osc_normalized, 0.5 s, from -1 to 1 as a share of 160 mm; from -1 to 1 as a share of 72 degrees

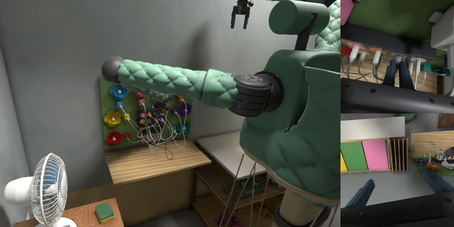R 657 -338 884, 0 0 -100, 0 100 0, 110. L 846 146 292, 61 -10 -78, -16 -99 0, 10. Base. Camera -402 910 906, 76 -53 -38, -56 -83 5

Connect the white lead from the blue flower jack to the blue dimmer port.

[0.004, 0.003, -0.001, 0.000, 0.000, 0.000, -1.00, 0.028, -0.004, -0.001, 0.000, 0.000, 0.000, 0.99, 0.000, 0.000, 0.000]
